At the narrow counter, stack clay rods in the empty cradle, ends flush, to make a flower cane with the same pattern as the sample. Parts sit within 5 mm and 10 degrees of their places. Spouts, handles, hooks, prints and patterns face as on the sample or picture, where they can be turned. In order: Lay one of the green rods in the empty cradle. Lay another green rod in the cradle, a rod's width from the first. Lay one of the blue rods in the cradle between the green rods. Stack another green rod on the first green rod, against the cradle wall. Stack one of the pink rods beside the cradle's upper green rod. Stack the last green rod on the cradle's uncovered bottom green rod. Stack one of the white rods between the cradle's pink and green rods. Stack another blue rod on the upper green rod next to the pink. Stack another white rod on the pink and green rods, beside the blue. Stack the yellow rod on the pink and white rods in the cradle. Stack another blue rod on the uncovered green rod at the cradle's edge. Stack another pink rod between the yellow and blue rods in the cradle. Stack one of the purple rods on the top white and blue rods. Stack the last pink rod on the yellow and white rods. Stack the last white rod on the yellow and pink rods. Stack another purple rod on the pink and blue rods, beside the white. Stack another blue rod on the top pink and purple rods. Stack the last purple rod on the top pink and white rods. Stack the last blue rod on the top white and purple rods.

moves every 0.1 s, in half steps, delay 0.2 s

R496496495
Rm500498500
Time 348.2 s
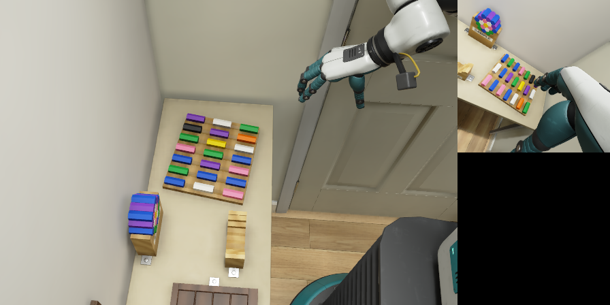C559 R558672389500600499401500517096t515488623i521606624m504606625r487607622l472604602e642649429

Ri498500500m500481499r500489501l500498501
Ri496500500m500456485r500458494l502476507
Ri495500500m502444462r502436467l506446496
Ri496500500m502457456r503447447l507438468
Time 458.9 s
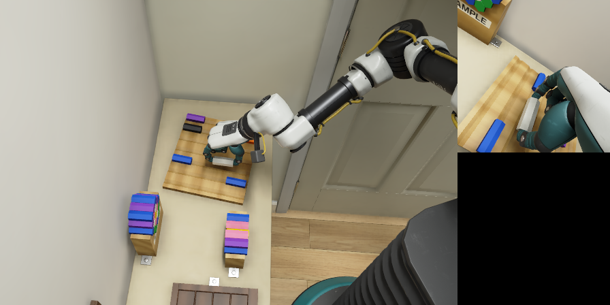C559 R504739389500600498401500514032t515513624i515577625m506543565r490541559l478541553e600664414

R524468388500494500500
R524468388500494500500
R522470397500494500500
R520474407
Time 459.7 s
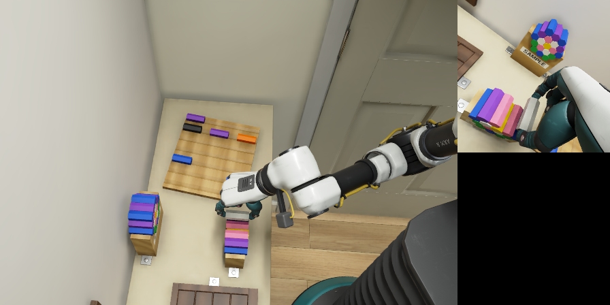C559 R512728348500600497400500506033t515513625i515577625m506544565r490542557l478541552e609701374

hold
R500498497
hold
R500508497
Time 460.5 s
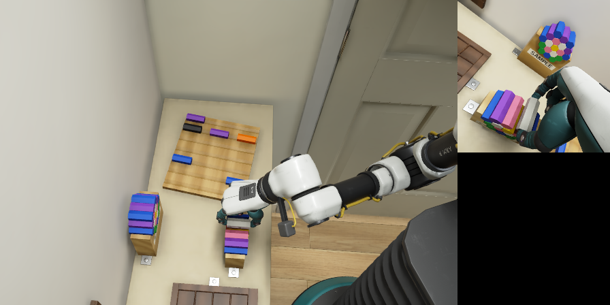C559 R513732345500600497400500506033t515513625i515577625m506544565r490542557l478541552e611703368

R500508497t501500500i501500500
Rt500498500i500502500
R500498497t500496500i500504500
Rt500494500i499507500m500500502r500500502l500500502
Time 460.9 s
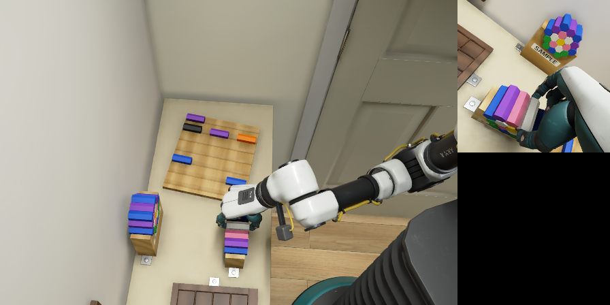C559 R512735345500600497400500506034t515512625i515578625m506544565r490542557l478541552e612704367

Rt500496500i500506500m500499505l500500503
Rt500499500m500500506r500499506l500499503
Rm500500506r500500504l500500503
R500492497m500500505r500500504
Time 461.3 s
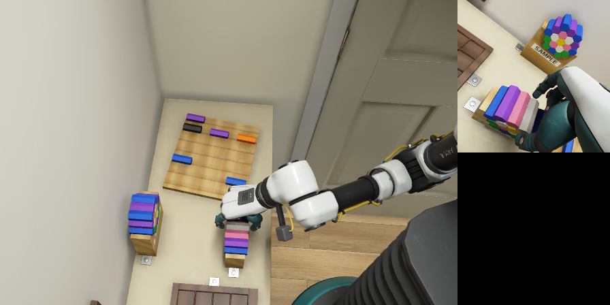C559 R512735345500600497400500506041t515508625i515584625m506544567r490542559l478541554e612704367

R500480497r500500502l500500502
R499462504r500500502
R494446518
R485454544r500500502l501500501
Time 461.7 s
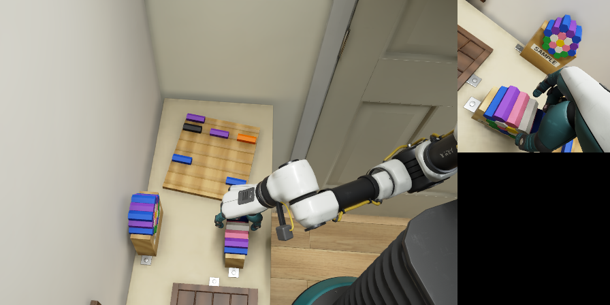C559 R512733345500600497400500506041t515508625i515585625m506544574r490541564l478540557e611703369

R475482576503504500500r500499501
R468506599r500499501
R466518605503506500500l500499501
R466522605
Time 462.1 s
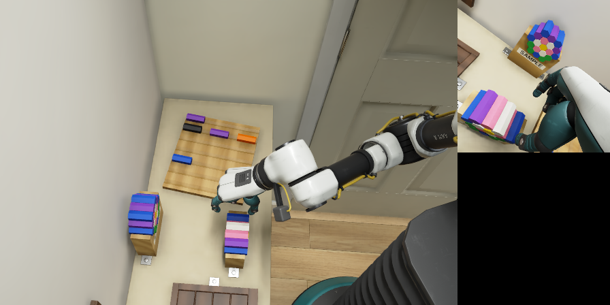C559 R510727354500600498400500507041t515508625i515585625m506544574r490541565l478540558e606695386

R466522602503506500500
R465522604503506500500
R466522602502506501500
R466522605502506501500
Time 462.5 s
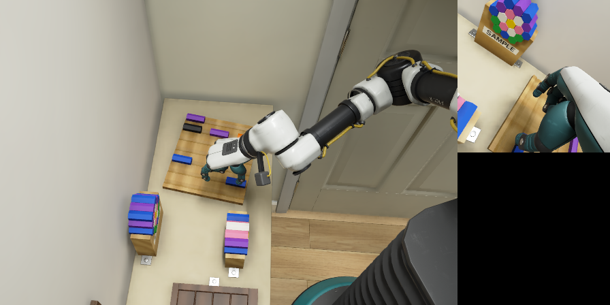C559 R502732379500600499401501511041t515508625i515585625m506544574r490540566l478539559e598669411

R465522606503506500500
R467522608503506500500
R466520605503506500500
R466520605504506501500
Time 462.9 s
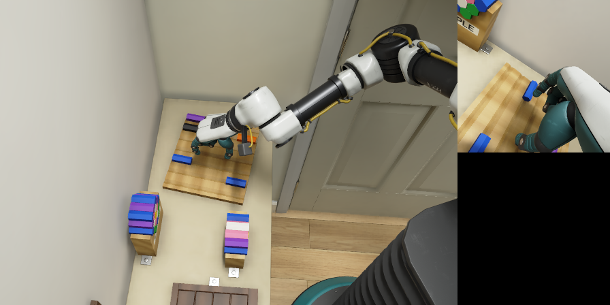C559 R496736398501600500401501515041t515508625i515585625m506544574r490540566l478539559e595664413

R466522605504506501500
R468522599
R472520591503504500500
R477518570503504500500
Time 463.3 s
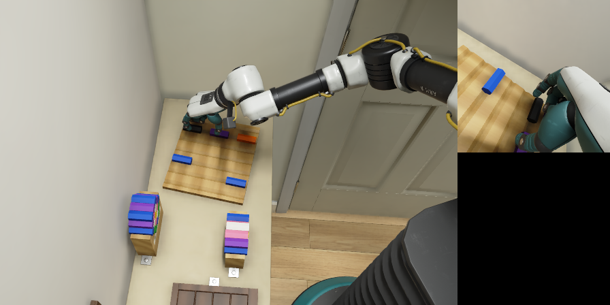C559 R489741420501600501402500519041t515508625i515585625m506544574r490540566l478539559e590668410

R485518546
R492514524502502501500
R498504509
hold
